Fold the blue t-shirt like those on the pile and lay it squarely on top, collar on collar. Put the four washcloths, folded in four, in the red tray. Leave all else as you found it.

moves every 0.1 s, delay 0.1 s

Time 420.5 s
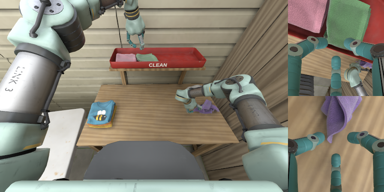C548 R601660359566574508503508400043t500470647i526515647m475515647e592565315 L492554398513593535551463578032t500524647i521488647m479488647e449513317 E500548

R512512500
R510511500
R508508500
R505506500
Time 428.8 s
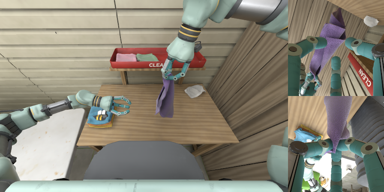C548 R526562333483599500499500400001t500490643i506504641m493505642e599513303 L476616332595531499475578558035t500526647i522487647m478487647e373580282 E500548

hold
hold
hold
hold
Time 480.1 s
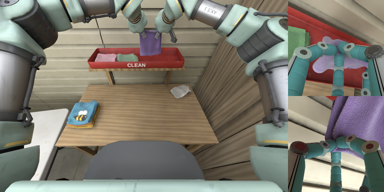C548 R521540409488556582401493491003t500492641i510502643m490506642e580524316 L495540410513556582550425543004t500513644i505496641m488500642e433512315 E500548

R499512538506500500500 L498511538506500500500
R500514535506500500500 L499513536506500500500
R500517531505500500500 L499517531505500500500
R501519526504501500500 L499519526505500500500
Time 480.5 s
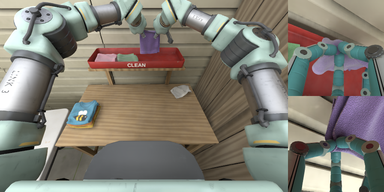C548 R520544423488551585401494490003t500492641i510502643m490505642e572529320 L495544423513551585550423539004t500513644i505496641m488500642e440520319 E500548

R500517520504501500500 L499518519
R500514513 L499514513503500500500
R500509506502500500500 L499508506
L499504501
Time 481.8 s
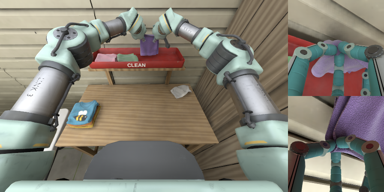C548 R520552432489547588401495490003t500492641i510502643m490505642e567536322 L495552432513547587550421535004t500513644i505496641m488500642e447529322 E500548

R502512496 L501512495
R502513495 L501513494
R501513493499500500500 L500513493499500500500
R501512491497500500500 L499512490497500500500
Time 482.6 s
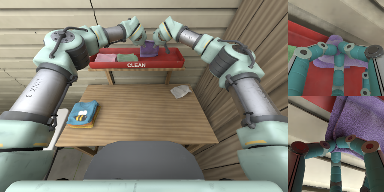C548 R521560428489551585401494491003t500492641i510502643m490505642e571540322 L496560428513550585549422538004t500513644i505496641m488500642e443531322 E500548

R500508482493500500500 L499508482493500500500
R500508483492500500500 L499508483492500500500
R500507483491500500500 L499508484491500500500
R500507483490500500500 L499507484490500500500
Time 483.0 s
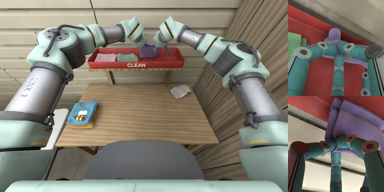C548 R521564423489557581401493491003t500492641i510502643m490505642e573539321 L495564423513557581549425544004t500513644i505496641m488500642e440529322 E500548

R499507483490500500500 L499507483490500500500
R499507483490500500500 L499506483490500500500
R500507484490500500500 L499507483490500501500
R500507484490500500500 L499507483489500501500
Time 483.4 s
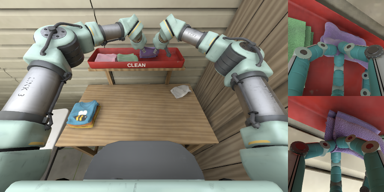C548 R521567418489566575401492492003t500492641i510502643m491505642e574537321 L495567418513565575549431552004t500512644i505496641m488500642e439528322 E500548

R500507485489500500500 L499508484489500500500
R500508485488500500500 L499508484489500500500
R500508485488500500500 L499508485488500500500
R499508485488500500500m531482473 L499508485488500500500
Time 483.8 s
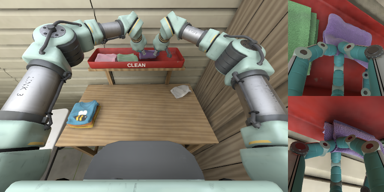C548 R521570413489574566401491493003t500492641i510502643m491505642e573536321 L495570413513574566550438560004t500512644i505496641m488500643e440527321 E500548

R500508486489500500500 L499508486489500500500
R500507487490500501500 L500508487490500500500m535514471
R500505489492500500500 L500506489492500500500
R500503491494500500500 L500504491494500500500
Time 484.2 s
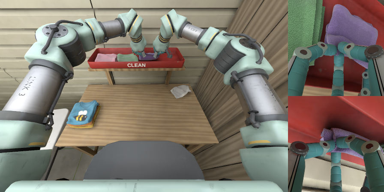C548 R521573409488582556401490494003t500492641i510502643m491505642e572535321 L495573409513581557550445567004t500512644i505496641m488499643e441527321 E500548

Rt500521485 L499502494
hold
hold
hold
R500499498
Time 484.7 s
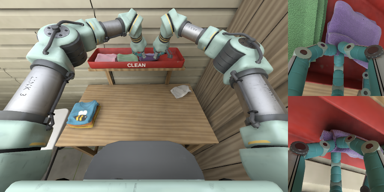C548 R521574408488584553401490495003t500492641i510502643m491505642e571535321 L495574408513584553550448569004t500512644i505496641m488499643e442527321 E500548

hold
hold
R500500497
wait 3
R500496499501500500500 L499496498501500500500
R500493501502500500500 L499494500502500500500
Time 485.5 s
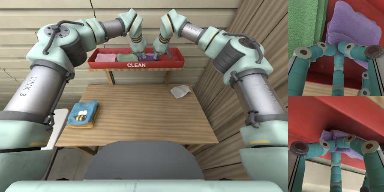C548 R521574407488584553401490495003t500492641i510502643m491505642e572535321 L495574408513584553550448569004t500512644i505496641m488499643e442527321 E500548

R500489502505500500500 L499490502504500500500
R500486504507500500500 L499487503506500500500
R500484506508500500500 L499484505508500500500
R500482508509500500500 L499482507509500500500
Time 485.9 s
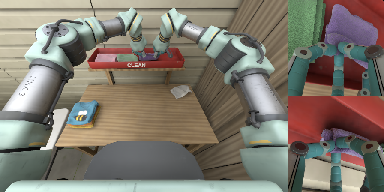C548 R521572409488582556401490494003t500492641i510502643m491505642e572534321 L495572409513582556550446568004t500512644i505496641m488499643e442526321 E500548

R500481509510500500500 L499481509510500500500
R500481510511500500500 L499481510511500500500
R500482510511500500500 L499481510511500500500
R501482511512500500500 L499482510511500500500
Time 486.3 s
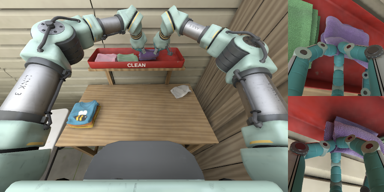C548 R521566412488575565401491493003t500492641i510502643m491505642e573534320 L495566412513575564550439562004t500512644i505496641m488499643e441525321 E500548

R501481512512500500500 L499482511512500500500
R500481512512500500500 L500482512513500500500
R500482513513500500500 L499482513513500500500
R500482513513500500500 L499482514513500500500
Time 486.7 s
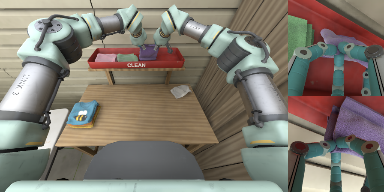C548 R521561417488567574401492492003t500492641i510502643m491505642e574534320 L495561417513567573550432553004t500512644i505496641m488500643e440524320 E500548

R500484514513500500500 L499483514513500500500
R500485515513500500500m531482472 L499486515513500500500
R500489515514500499500e495509503 L499489515513500500500
R500491516514500499500e495510502 L499492516514500500500
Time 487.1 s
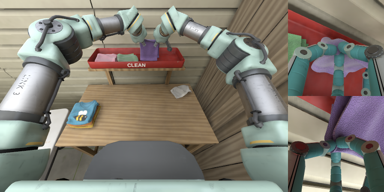C548 R521555422488556582401493491003t500492641i510502643m491505642e574535321 L495555422513556582550425543004t500513644i505496641m488500642e440524321 E500548

R500495516514500500500 L500494516514500500500
R500497517514500500500 L500497516514500500500m535513472
R500499517514500500500 L500499517514500500500
R500498517514500500500 L499499518514500500500
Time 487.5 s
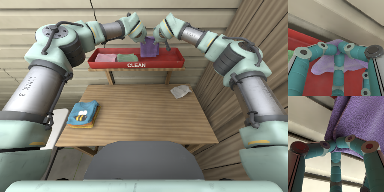C548 R521553428489543590401495490003t500492641i510502643m491505643e573538321 L495553428513543589550419531004t500513644i505496641m488500642e441528322 E500548

R500499517514500500500 L499499517514500500500
R500499515513500500500 L499499515513500500500
R500500512510500500500 L499499511510500500500
R500499508507500500500 L499499508507500500500
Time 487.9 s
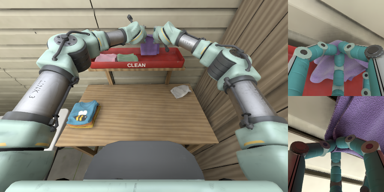C548 R521553435489529595401496489003t500493641i510502643m491505643e571544322 L495553435513529595550415519004t500513644i505496641m488500642e443534323 E500548

Re491504502
hold
hold
R500498498501500499500 L499498497501499500500
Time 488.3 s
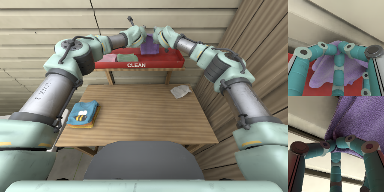C548 R521553437489523597401497489003t500493641i510502643m491505643e569546323 L496553438513524596550415514004t500513644i505496641m488500642e445537323 E500548

hold
hold
hold
hold
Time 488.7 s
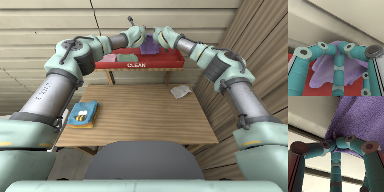C548 R521553438489523597401498489003t500493641i510502643m491505643e569546323 L496553438513523596550414514004t500513644i505496641m488500642e445537324 E500548

R499500496 L499501497
R499502495499500500500 L498503496
R500506494 L498506495499500499500
R500508492498500501500 L498508493497500499500
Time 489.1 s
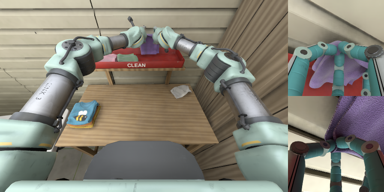C548 R521553437489523597401498489003t500493641i510502643m491505643e569546323 L496553437513523597550414514004t500513644i505496641m488500642e445537324 E500548

R500507489496500501500 L499507490496501500500e499498500
R500504486494500501500 L499505486495501500500
R500501483493500500500 L499501483494500500500
R500499481493500500500 L499500480493500500500
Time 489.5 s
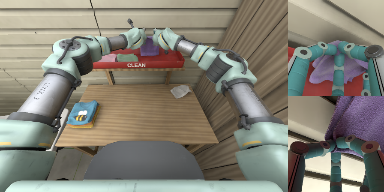C548 R521556435488527596401496489003t500493641i510502643m491505643e572546322 L495556435513526596550415517004t500513644i505496641m488500642e443536323 E500548

R500499480493500500500 L499500479492500500500
R500500480492500500500 L499500479491500500500
R499501480491500500500 L499501480490500500500
R499501481490500500500e502486498 L499501481490500500500
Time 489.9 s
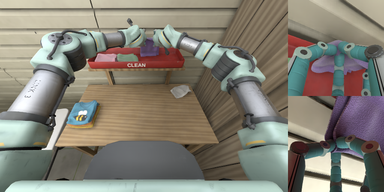C548 R521557429488534593401495489003t500493641i510502643m491505643e575543321 L495557430514534593550416524004t500513644i505496641m488500642e439531322 E500548

R500502481490500500500 L499502481490500500500
R500502481489500500500 L499503481490500500500
R500503481489500500500 L499503481489500500500
R499504482489500499500 L499504481489500500500
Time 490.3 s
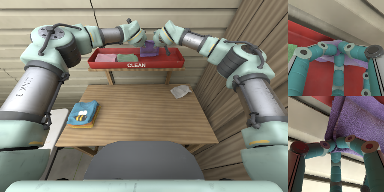C548 R521558424488544589401494490003t500492641i510502643m491505642e577539320 L495558424514544589550419533004t500513644i505496641m488500642e437527321 E500548

R500504482489500499500 L499504482488500500500
R500505483488500500500 L499505482488500501500
R500505483488500500500 L499505483488500501500
R500506483488500500500 L499506483488500500500
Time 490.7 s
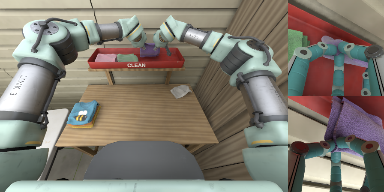C548 R521560418489555583401493491003t500492641i510502643m491505642e578536320 L495560419514555582550424543004t500513644i505496641m488500642e436525320 E500548

R500506484488500500500 L499507484488499500500
R499508484488500500500 L499507484488499500500
R499508485487500500500 L499508485488500500500
R500509485487500500500 L499509485487500500500
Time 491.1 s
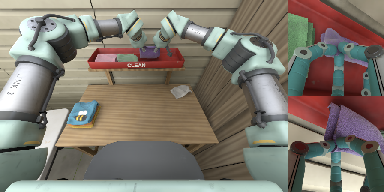C548 R521563413488566575401492492003t500492641i510502643m491505642e577533319 L495563414513566574550431552004t500512644i505496641m488500643e437523320 E500548

R500510486487500500500 L499510486487500500500
R500511487487500500500m531482473 L500511487487500500500
R500512488488500500500 L500512488488500500500
R500512490488500500500 L500513489488500500500
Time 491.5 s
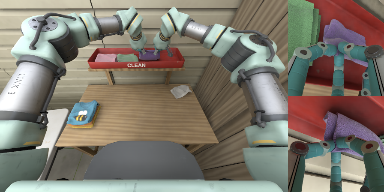C548 R521567409488576564401490493003t500492641i510502643m491505642e576532320 L495567410513576564550439562004t500512644i505496641m488499643e438523320 E500548

R500512491489500500500 L499512491489500500500
R499511492490500500500 L499511492490500500500m535514471
R499509493492500500500 L499509493492500500500
R500506495494500500500 L499507494494500500500
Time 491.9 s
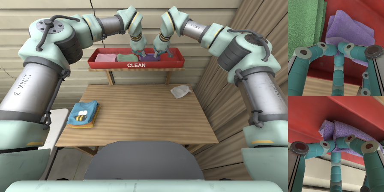C548 R521572406488583554401489495003t500492641i510502643m491505642e573532320 L495572407513583554550447569004t500512644i505496641m488499643e441524321 E500548

R500503496
L499501497
hold
hold
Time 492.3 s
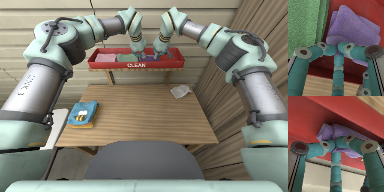C548 R521574405488586550401489495002t500492641i510501643m491505642e572533321 L495574406513586550550451571004t500512644i505496641m488499643e442525321 E500548

R500499498499500500500 L499499498499500500500
R500498497497500500500 L500498497497500500500
R500498497496500499500 L500498497496500500500
R500498497496500499500t500521486m530483474 L500498497496500500500t500474482i474517475m534513472
R500498497496500499500t500520487i470487475m529484476 L500498496496500500500t500475484i476516478m532512475
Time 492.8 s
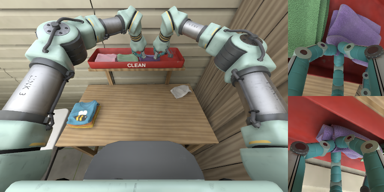C548 R521574405488587548401489495002t500492641i510501643m491505642e571532321 L495574406513587548550453573004t500512644i505496641m488499643e444525321 E500548

R500498497496500500500t500518489i472489478m526485479 L499498496496500500500t500478486i478514481m530511478
Rt500514491i475491482m523487483 Lt500481489i482512486m526509483
R500498497497500500500t500513493i477492485m521488486 L499498497497500500500t500483491i484511488m524508486
R500498497t500508496i483495490m515491491 L499498496t500488494i490508493m519504491
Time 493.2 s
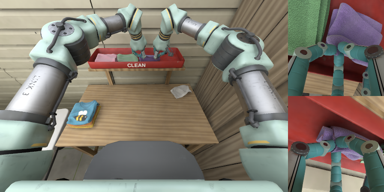C548 R521574405488589544401489496003t500493642i511501643m491505642e568531321 L495574405513589544550456575005t500512644i505496642m488499643e446526321 E500548

R500497497498500500500t500497502i495502499m503498500 L499497496498500500500t500498499i502501501m506497499
R500497496t500490504i505508503m493504504 Lt500506501i510496504m497492502
R500497496498499500500t500487504i507509503m491505504 L499497496499500500500t500508502i513494504m494490503
Rt500488503i508510502m490506503 L499497496498500500500t500510503i513494504m493490503
